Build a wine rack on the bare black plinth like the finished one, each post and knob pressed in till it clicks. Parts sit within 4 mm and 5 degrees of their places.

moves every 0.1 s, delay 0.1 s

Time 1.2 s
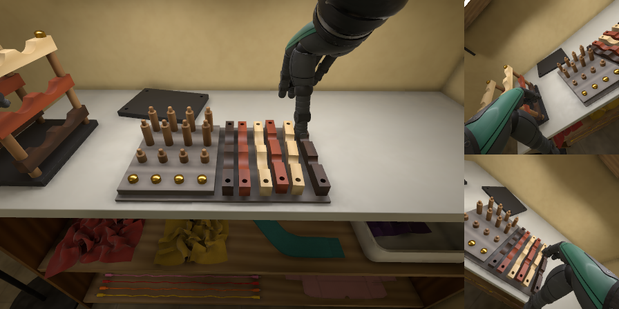C542 R523544323499600499500501600096t515488623i521606624m504606625r487607622l472604602e601522275 L407542311501600500500500400096t515512623i521394624m504394625r487393622l472396602e373547230 E500532

hold
R500496499e498503502 L500496499
R500488499e495505504 L500489499e501492500
R500480498501500500500e493501503 L500480498501500500500e501483498
R500475498e492496502 L500474498e500474496
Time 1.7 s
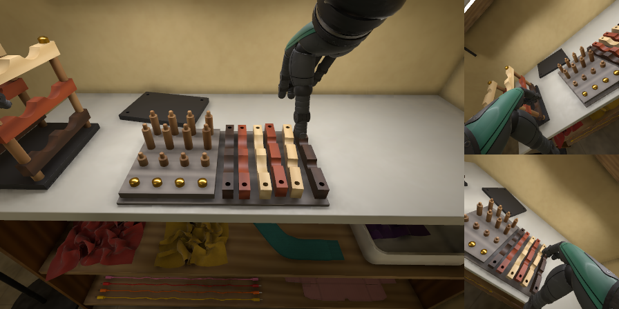C541 R523544324499600500500500600096t515488623i521606624m504606625r487607622l472604602e600527277 L407542312501600500500500400096t515512623i521394624m504394625r487393622l472396602e373548231 E500532

R500473498e490495503 L500473499e499467495
R500476500e491494502 L500476500e499469495
R500482501e493493500 L500482501e500476495
R500483501e493493499 L500483502e500478497
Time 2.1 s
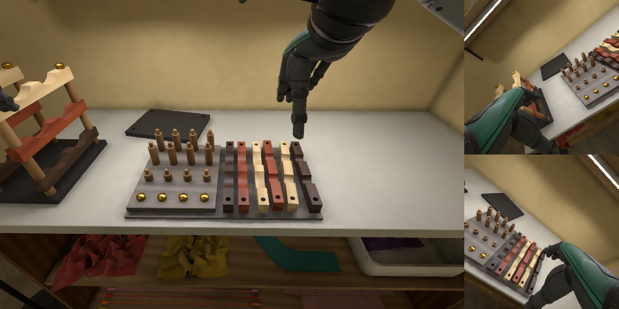C539 R523543328499600500500500600096t515488623i521606624m504606625r487607622l472604602e596535283 L406542316501600501500501400096t515512623i521394624m504394625r487393622l472396602e372546233 E500532

R500483501499500500500e492495499 L501482501500500500500e501478498
R500489501e493499499 L501488500e501486499
R500497501e494505500 L500496501e502495501
Re496507501 Le501501501
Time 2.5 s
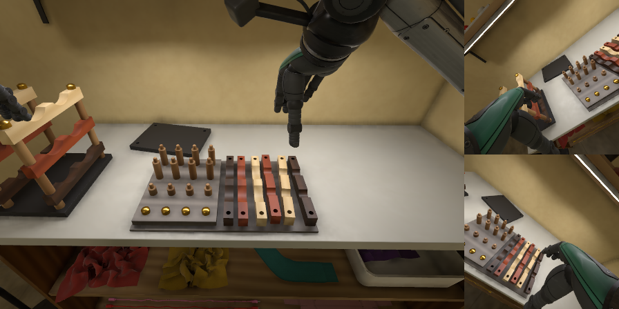C537 R524547332499600500500500600096t515488623i521606624m504606625r487607622l472604602e593543286 L407545320501600500500500400096t515512623i521394624m504394625r487393622l472396602e372547236 E500532

hold
L500499500500500500500
hold
B500500499
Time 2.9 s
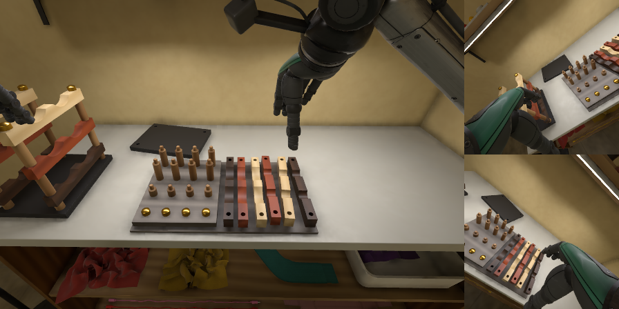C537 R523548332499600499500501600096t515488623i521606624m504606625r487607622l472604602e592544286 L407546321501600500500500400096t515512623i521394624m504394625r487393622l472396602e373547236 E500532

B500501494
B501502485
B501504474
B502506463
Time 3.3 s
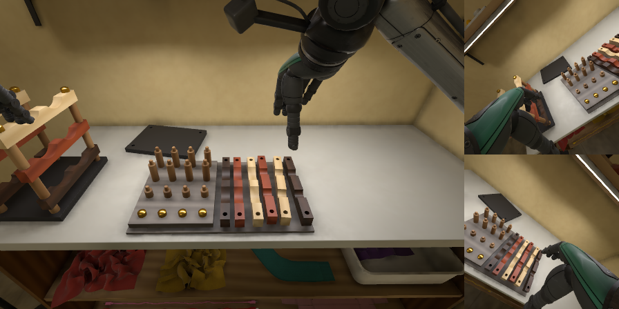C537 R523548332499600500500500600096t515488623i521606624m504606625r487607622l472604602e592544287 L407546321501600500500500400096t515512623i521394624m504394625r487393622l472396602e373547235 E500532

B503508454
B503508446
B503509439
B504510432
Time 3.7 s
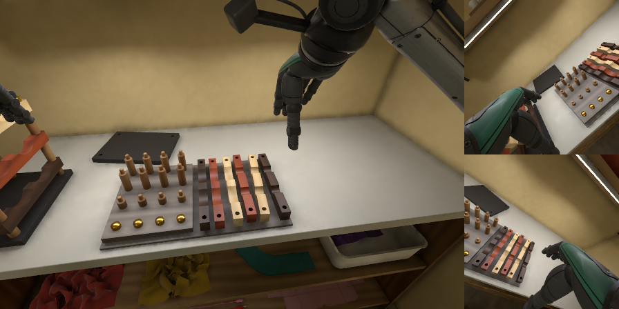C537 R524548332499600499500501600096t515488623i521606624m504606625r487607622l472604602e592544286 L407546321501600500500500400096t515512623i521394624m504394625r487393622l472396602e373547236 E500532

B504511427
B504512424
B505512422
B505512421
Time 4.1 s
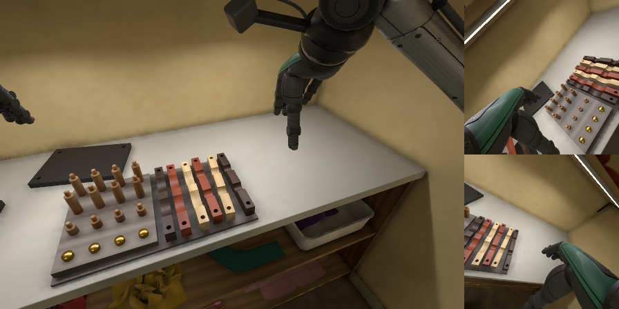C537 R523548332499600499500501600096t515488623i521606624m504606625r487607622l472604602e591544289 L407546321501600500500500400096t515512623i521394624m504394625r487393622l472396602e373547232 E500532

B504512422
B504512425
B504511428
B504510433
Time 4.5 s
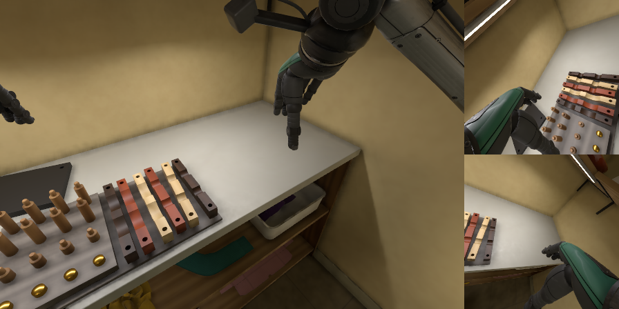C537 R523548332499600499500501600096t515488623i521606624m504606625r487607622l472604602e591544288 L407546321501600500500500400096t515512623i521394624m504394625r487393622l472396602e373547232 E500532

R500500500 B504509439
B503508447
B502507455
B502506465
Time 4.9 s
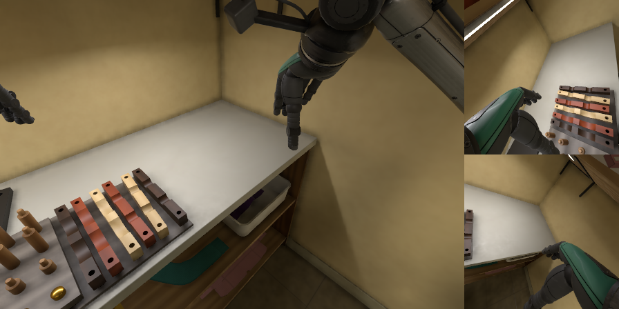C537 R523548332499600499500501600096t515488623i521606624m504606625r487607622l472604602e591544287 L407546320501600500500500400096t515512623i521394624m504394625r487393622l472396602e373547233 E500532

B502504475
B501502485
B499502493
B496507491
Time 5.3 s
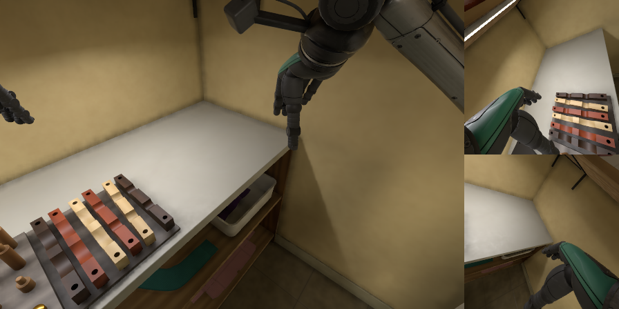C537 R523548332499600499500501600096t515488623i521606624m504606625r487607622l472604602e592544286 L407546320501600500500500400096t515512623i521394624m504394625r487393622l472396602e373547235 E500532

B492516481
B488525469
B485532461
B484536456
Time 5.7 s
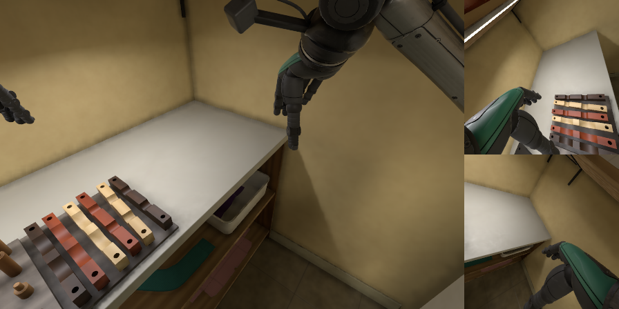C537 R523548332499600499500501600096t515488623i521606624m504606625r487607622l472604602e592544286 L406546321501600500500500400096t515512623i521394624m504394625r487393622l472396602e372547236 E500532

B483536456
B485532460
B488526467
B492518477
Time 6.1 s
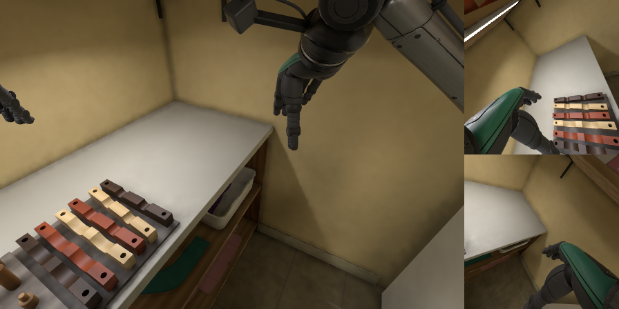C537 R524548332500600500500500600096t515488623i521606624m504606625r487607622l472604602e593544289 L407546321501600500500500400096t515512623i521394624m504394625r487393622l472396602e375547235 E500532

B496508489
hold
hold
hold
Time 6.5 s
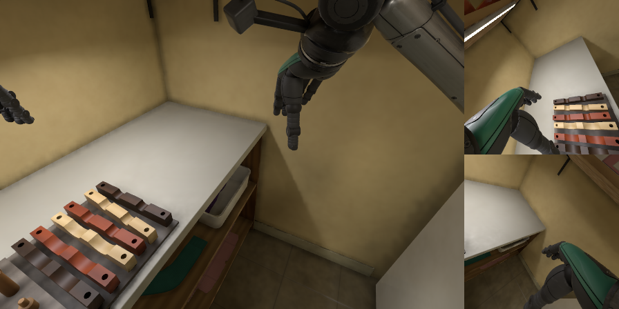C537 R523548332499600499500501600096t515488623i521606624m504606625r487607622l472604602e592544286 L406546321501600500500500400096t515512623i521394624m504394625r487393622l472396602e372547236 E500532

hold
hold
hold
hold
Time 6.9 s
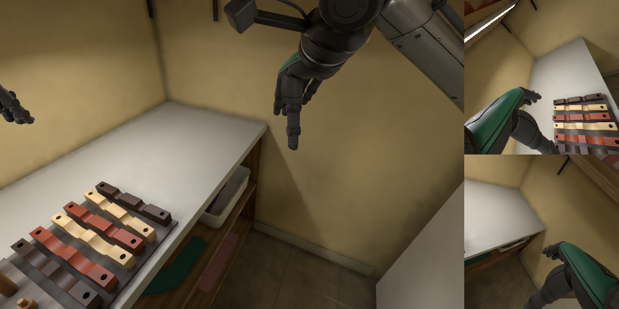C537 R523548332499600500500500600096t515488623i521606624m504606625r487607622l472604602e593544286 L407546321501600500500500400096t515512623i521394624m504394625r487393622l472396602e373547236 E500532

hold
hold
hold
E513500
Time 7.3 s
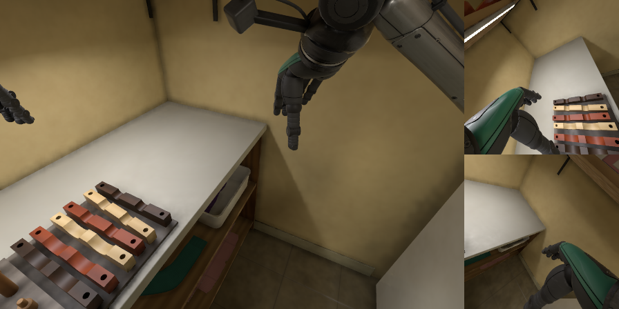C537 R523548332499600499500501600096t515488623i521606624m504606625r487607622l472604602e592544286 L407546321501600500500500400096t515512623i521394624m504394625r487393622l472396602e373547236 E500532

E539500
E573501
E605501
E627501
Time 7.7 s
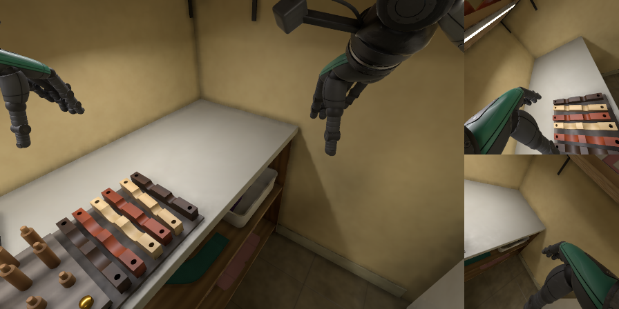C537 R544548325499600500519501598096t515488623i521606624m504606625r487607622l472604602e602544267 L427546336501600500481500402096t515512623i521394624m504394625r487393622l472396602e377547260 E511532

E636501
E630501
E609501
E577501
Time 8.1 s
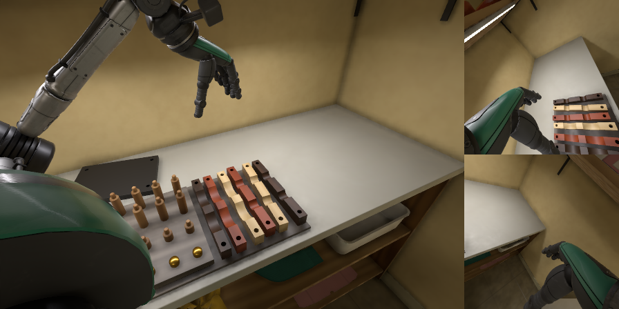C536 R595548280499600500573501568096t515488623i521606624m504606625r487607622l472604602e609545199 L507546358501600499427500431096t515512623i521394624m504394625r487393622l472396602e422548325 E547533

hold
hold
hold
hold
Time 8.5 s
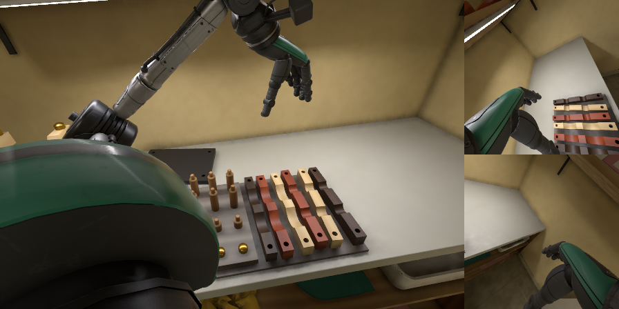C536 R602549266499600500582501557096t515488623i521606624m504606625r487607622l472604602e604545184 L526546356501600499418500443096t515512623i521394624m504394625r487393622l472396602e437548335 E555533

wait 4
Li501500500r500507501l500501501
Li502500500m501500500r500533498l502518507
Li502500500m502500500r501561474l505549500
Lr502554453l507562474
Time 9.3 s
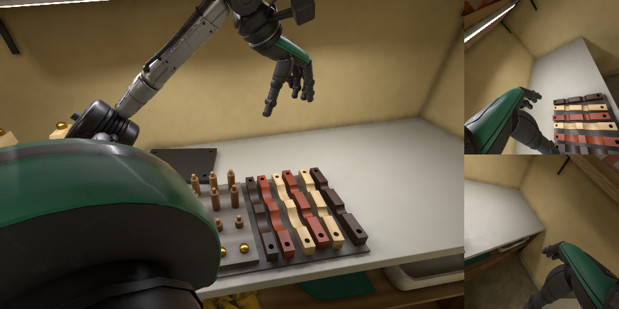C535 R602549266499600500582501557096t515488623i521606624m504606625r487607622l472604602e604545183 L526546355501600499418500443096t515512623i522395624m505394625r488416622l473407607e437548335 E556533

Lr500530451l504543454
Lr501507473l502516462
Lr501501489
Lr501500495
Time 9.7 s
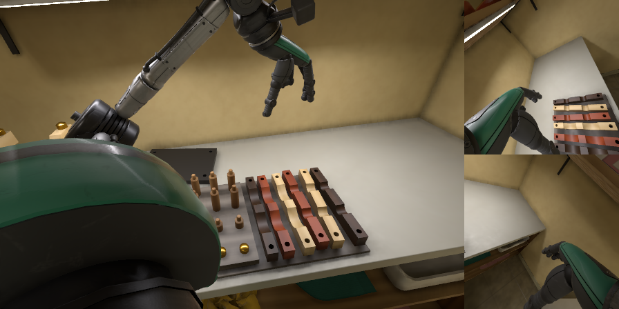C535 R602549266499600500582501557096t515488623i521606624m504606625r487607622l472604602e604545183 L526546355501600499418500443096t515512623i523394624m506394625r490460569l479462564e437548335 E556533

L499503499500502500500t500495501i501508501m500505500l500499496
L495509497500505500500t500490501i501514501m500511500l500499496
L491516496500509499500t500488501i500514501m500512500
L487523495500512499500t500487500i500512500m500512500
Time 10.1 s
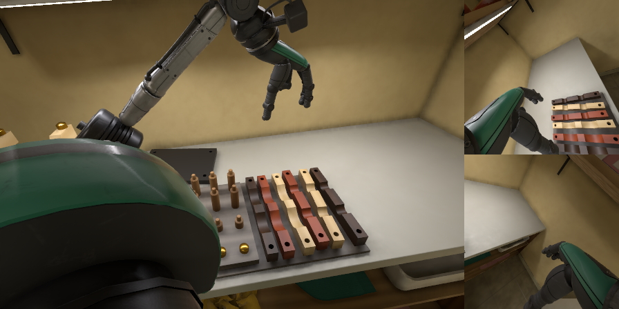C535 R602549266499600500582501557096t515488623i521606624m504606625r487607622l472604602e604545183 L524550354502600499414501449082t515503624i524408626m506404625r490460566l478461560e439557334 E556533

L485528494500515499500t500488500i500511500m500512500
L483531493500516499500t500487500i500511500m500512500
L482532492500517500500t500487500i500511500m500512500
L483532491501518500500t500488500i500512500m500512500e488527475
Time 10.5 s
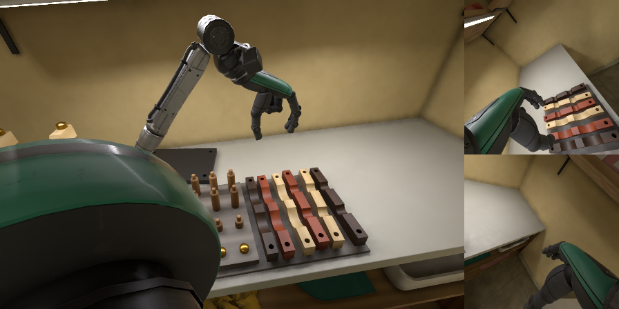C536 R602549266499600500582501557096t515488623i521606624m504606625r487607622l472604602e604545183 L518562352504600499405503468056t515489624i524420626m506417625r490460566l479461560e440573327 E556533

L484532491501518499500t500490500i500506500m500511500e482519475
L483532492500517499500t500498500i500504500m500505500
L483532492500517500500t500498500i500502500m500504500
L484531492500518500500i500503500e487512477
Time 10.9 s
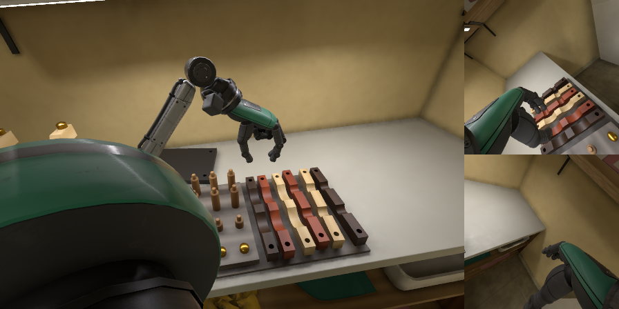C535 R602548266499600500582501557096t515488623i521606624m504606625r487607622l472604602e604545183 L511576348505600499400505494037t515480624i524429626m506428625r490460566l479461560e435584316 E556533

L484532492500518499500t501485497i499508498m500508498r500500498l500500498e482505478
L484532492500517499500t500497500i500500499m501500500r499500500l501500500e486506479
L483532492500517499500i500498500e492508481
L484531492500518499500r500500501l500500501e488501484
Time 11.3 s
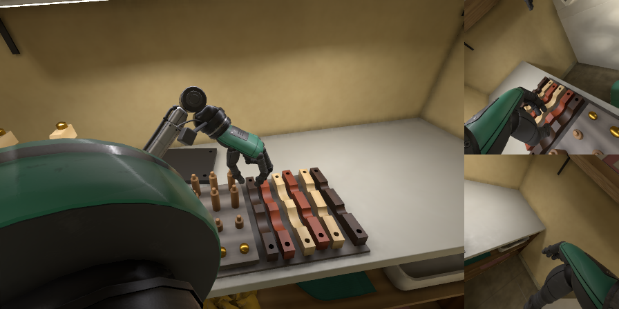C535 R602548266499600500582501557096t515488623i521606624m504606625r487607622l472604602e604545183 L503592344507600498403507524028t515474624i524431625m507431625r490460566l479461559e428590304 E556533

L485530492500517499500m500499500e484495487
L485528493500516500500t500501500e488496490
L488524494500513500500e494500492
L492519496500508500500
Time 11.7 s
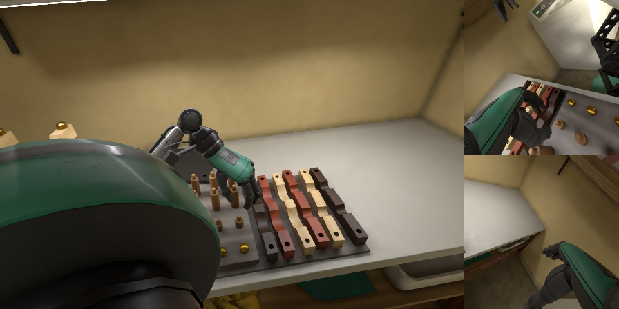C535 R602548266499600500582501557096t515488623i521606624m504606625r487607622l472604602e604545183 L498604341507600496411508544031t515476624i524430625m507430625r490460566l478461560e423589299 E556533

L496513498500504500500
L499505500500502500500
L500501500
hold
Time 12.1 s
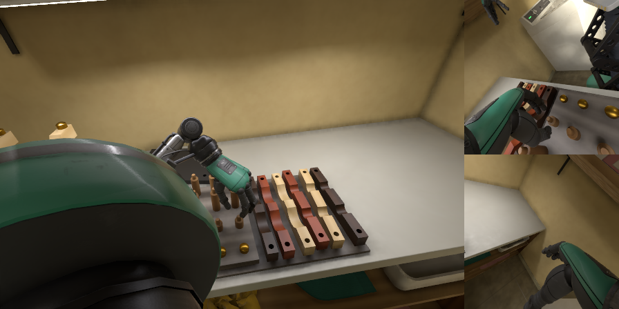C536 R602548266499600500582501557096t515488623i521606624m504606625r487607622l472604602e604545183 L496608340507600496413508549032t515476624i524430625m507430625r490460566l478461560e423589297 E556533

hold
L502506499499500499500t500495500i500504500m500505500
L505512499
L504514500499500499500i500504500m500505500
L501512500t500496500i500505500m500505500
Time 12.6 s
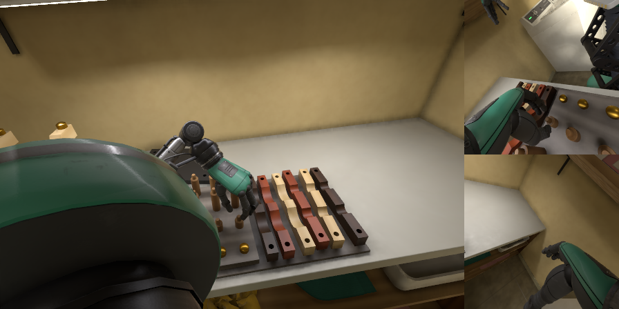C535 R602548266499600500582500557096t515488623i521606624m504606625r487607622l472604602e604545183 L497611340508600495414510549025t515473624i524433625m507433625r490460566l478461560e423590297 E556533

L500507500t500496500m500505500
L500503499i500505500m500505500
Lt500496500i500505500m500505500
L500501500t500496500i500505500m500505500
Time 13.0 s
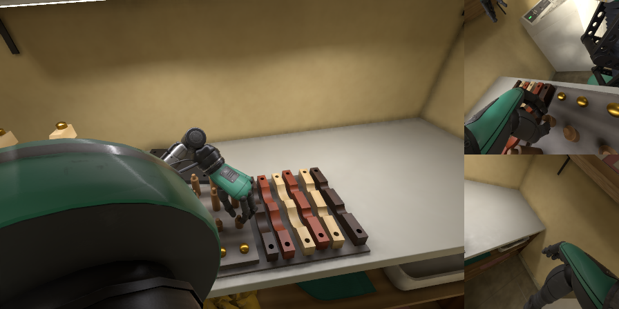C536 R602548266499600500582500557096t515488623i521606624m504606625r487607622l472604602e604545183 L497615339509599494414510549014t515468624i524439625m507440625r490460566l478461560e423591295 E556533

Lt500496500i500505500m500505500
Lt500496500i500505500m500505500
Lt500501500i500505500m500505500
L499499500t500497499i499502499m500501499
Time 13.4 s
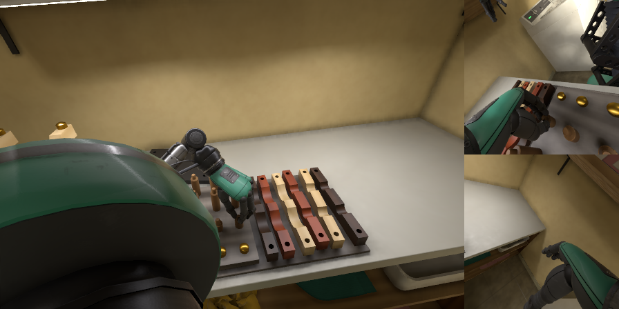C536 R602548266499600500582501557096t515488623i521606624m504606625r487607622l472604602e604545183 L497615340509599494414510549006t515465625i524443626m507445626r490460566l478461560e423591295 E556533

L499498500t500493498m499501499r500500497l501500498
L500498500
Lt500492498i500503499m500503499r500500497l501500497
L500498499i500505499r500500497
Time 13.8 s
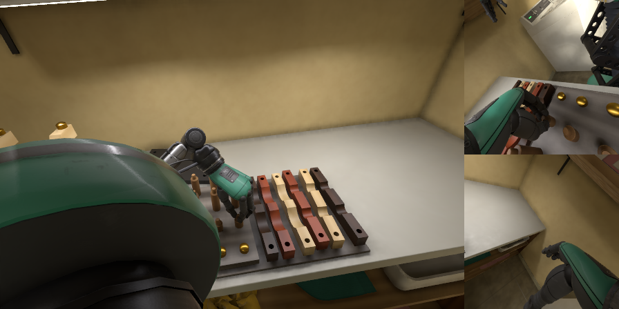C536 R602548266499600500582501557096t515488623i521606624m504606625r487607622l472604602e604545183 L497614340509599495414510549005t515464624i523443626m506445626r490460563l479461558e423590296 E556533

L500496499t500494499l500500498
L500490500r500499498l500499498
L499482501500499500500
L495476503500496500500
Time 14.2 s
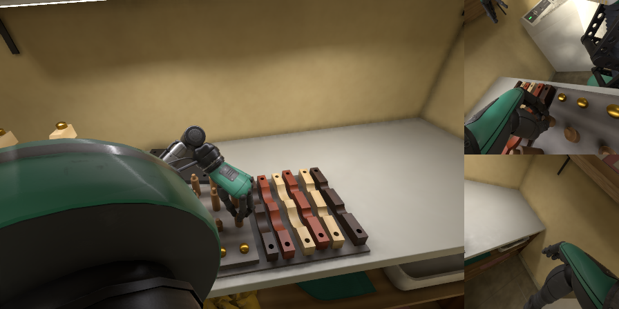C536 R602548266499600500582501557096t515488623i521606624m504606625r487607622l472604602e604545183 L497612339509599494414510549004t515464625i524445626m507445626r490460561l479461555e423590296 E556533

L490472507500492500500t501494498i499503499r499499498l500499499
L484468511500487500500e490490501
L480466514500483500500e485485500
L478465515500482500500e489489500
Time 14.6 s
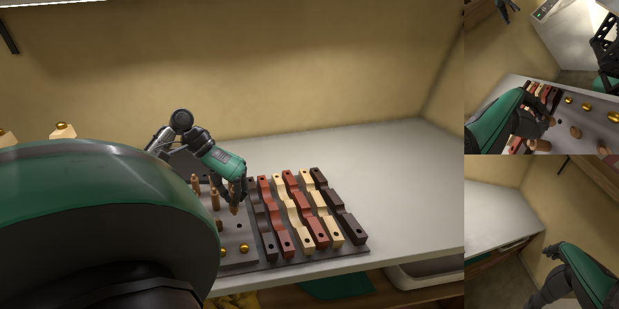C536 R602548266499600500582501557096t515488623i521606624m504606625r487607622l472604602e604545183 L493600343510599496408510538004t515464625i524445626m507445626r490459559l478459554e421588297 E556533

L478467515500482500500
L480476515500482501500
L482487514500481501500
L482495514500481500500
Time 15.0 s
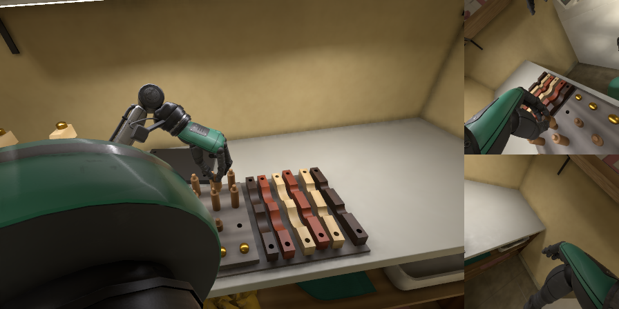C536 R602548266499600500582501557096t515488623i521606624m504606625r487607622l472604602e604545183 L483586350510599499401510508004t515464625i524445626m507446626r490459559l478459554e418585296 E556533

L482498514500482500500
L482500514500482500500
L483500514500482501500
L483500515500482501500
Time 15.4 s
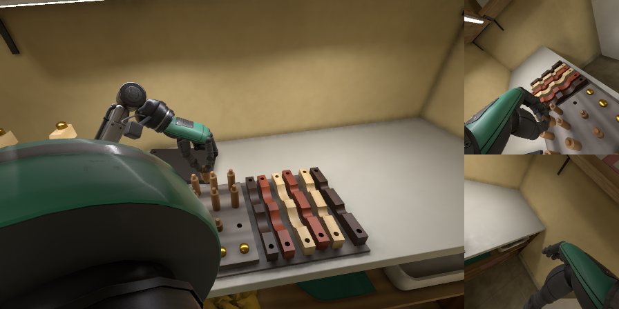C536 R602548266499600500582501557096t515488623i521606624m504606625r487607622l472604602e604545183 L476585356511599501402510484004t515464625i524445626m507446626r490459559l478459554e417586293 E556533

L483500515501482500500
L483500515501481500500
L483499515500481500500
L482499516500482500500
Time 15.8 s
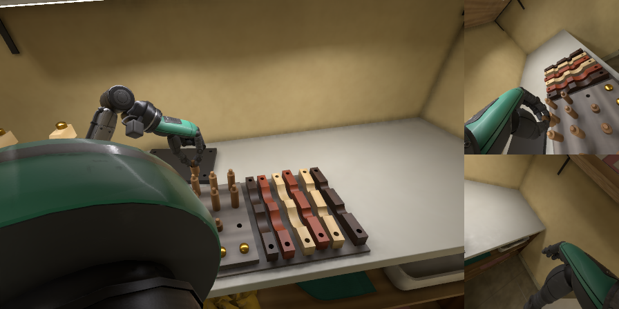C536 R602548266499600500582501557096t515488623i521606624m504606625r487607622l472604602e604545183 L468586363509599503410510457004t515464625i524445626m507446626r490459559l478459554e417587289 E556533

L482501517501482501500
L483503518501482501500
L483505519500482500500
L482506519500481500500
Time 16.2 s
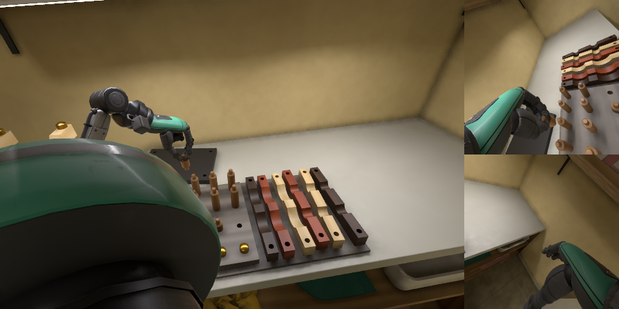C536 R602548266499600500582500557096t515488623i521606624m504606625r487607622l472604602e604545183 L460586370508600506425509434004t515464625i524445626m507446626r490459559l478459554e417588288 E556533

L482507520501481500500
L482508521501482500500t502494498i499504498e505504501
L482508522500482501500
L482508522500482501500
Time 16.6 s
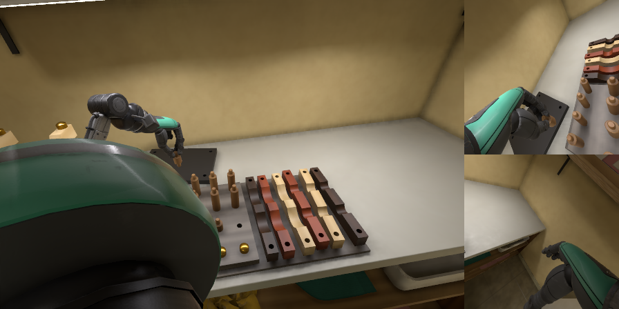C535 R602548266499600500582500557096t515488623i521606624m504606625r487607622l472604602e604545183 L451590381506600507450509414004t516464624i524445625m507446626r490459559l478459554e418589289 E556533

L482508522501481500500
L482507522501481500500
L482507523501482500500
L482508524501482500500
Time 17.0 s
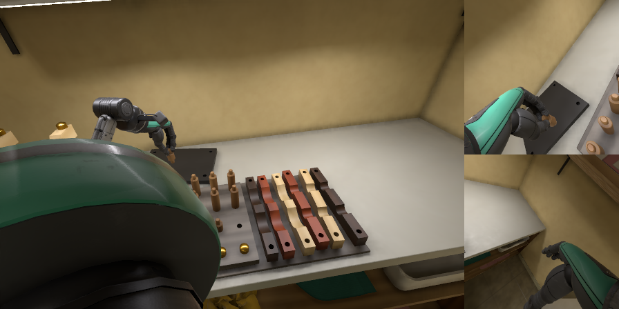C535 R602549266499600500582501557096t515488623i521606624m504606625r487607622l472604602e604545183 L444594389504600508473509404004t516464624i524444625m507446625r490459559l478459554e419589291 E556533

L482508524500482501500
L482508525500481501500
L482508526501481500500
L482508526501482500500
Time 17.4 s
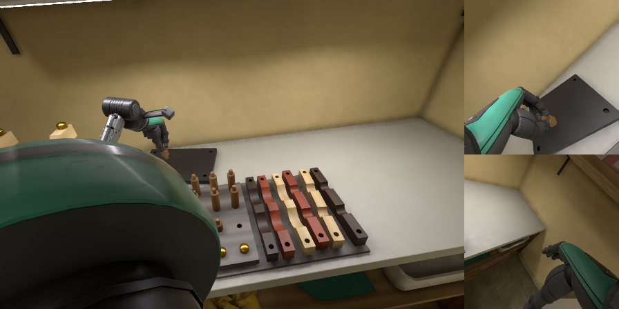C535 R602549266499600500582500557096t515488623i521606624m504606625r487607622l472604602e604545183 L436598400501600508500508400004t516464624i524444625m507446625r490459559l478459554e421588297 E556533

L481508527500482500500
L480508529500481500500
L479509532500481500500
L477511536501482501500
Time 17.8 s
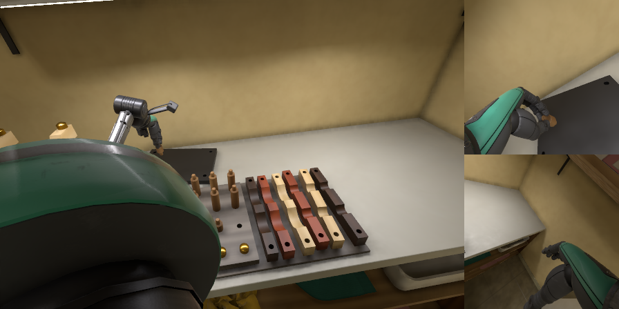C535 R602549266499600500582500557096t515488623i521606624m504606625r487607622l472604602e604545183 L427601412499600508528508404004t516464624i524444625m507446625r490459559l478459554e424585305 E556533

L475512539501482501500e509476531
L476512538500483500500
L478510535500486500500
L483510526501490500500
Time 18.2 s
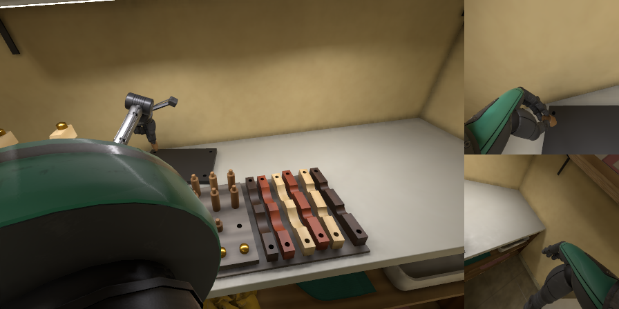C535 R602549266499600500582500557096t515488623i521606624m504606625r487607622l472604602e604545183 L416607428496600507552508415004t516464624i524444625m507446625r490459559l478459554e428575319 E556533

L489508516501493501500
L495505507
hold
Lt500494498
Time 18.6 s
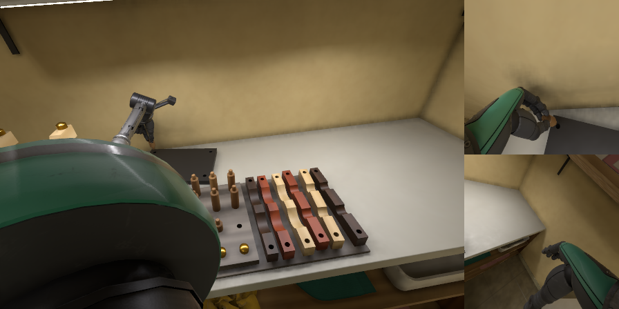C535 R602549266499600500582501557096t515488623i521606624m504606625r487607622l472604602e604545183 L411610435494600506561508421004t516464624i524444625m507446625r490459559l478459554e433567327 E556533

hold
L500501500
L501504498
L502506495
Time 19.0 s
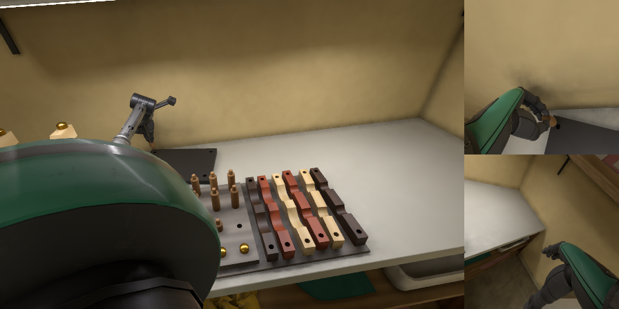C535 R602549266499600500582501557096t515488623i521606624m504606625r487607622l472604602e604545183 L411611435494600507561509421004t516464624i524445625m507446625r490459559l478459554e433567327 E556533

L501505496
hold
hold
hold
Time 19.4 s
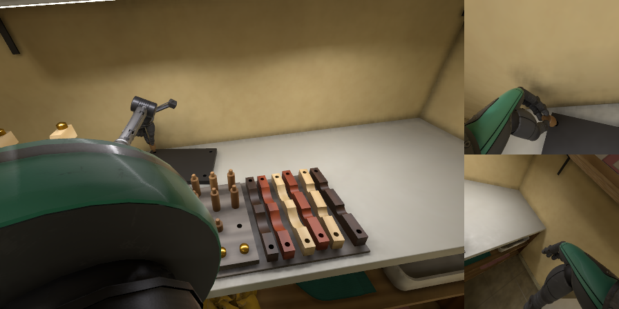C535 R602549266499600500582501557096t515488623i521606624m504606625r487607622l472604602e604545183 L411613434494600507561509421004t516464624i524445625m507446625r490459559l478459554e433569326 E556533

L500501500
L500503499
L500504499
L500505500
L500506501
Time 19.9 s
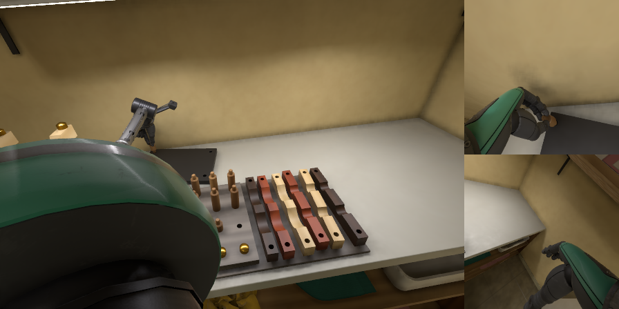C535 R602549266499600500582500557096t515488623i521606624m504606625r487607622l472604602e604545183 L411614434494600507561509421004t516464624i524445625m507446625r490459559l478459554e433569326 E556533

L500506502
L500503502
hold
hold
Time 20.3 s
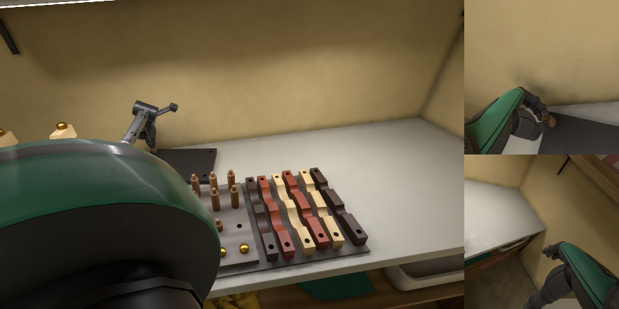C535 R602549266499600500582501557096t515488623i521606624m504606625r487607622l472604602e604545183 L411616435494600507561509421004t516464624i524445625m507446625r490459559l478459554e434569326 E556533

L500502500t500492498m499504498
L500506500t501487496i498506498m499506497r500499499l500500499
L500512499t501485495i498507497m499507496r500499498l500500498
L499516499i498508497
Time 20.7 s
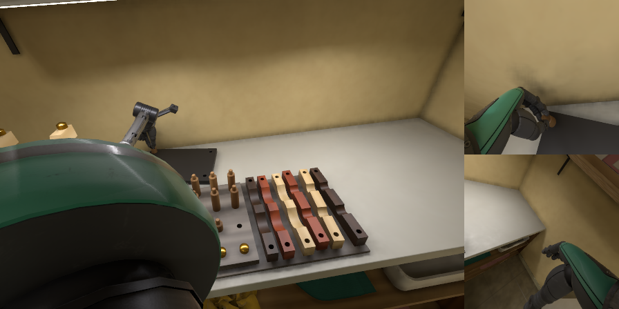C535 R602549266499600500582500557096t515488623i521606624m504606625r487607622l472604602e604545183 L411618435494600507561509421002t515463624i524444625m506448625r490458558l478459553e434569327 E556533

L498519498m500504498r500499498l500499498
L498521498i498509497
L498522499i498508497m500504498
L497523499
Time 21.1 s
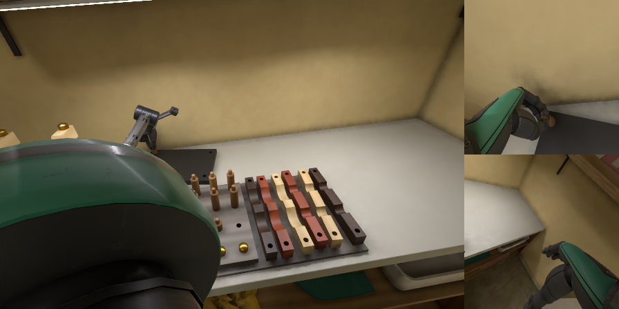C535 R602549266499600501582500557096t515488623i521606624m504606625r487607622l472604602e603545185 L411618436494599509561511421001t515462623i524444625m506449624r490457556l478458551e434570328 E556533

hold
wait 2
L498514500
L498506501
L498499502
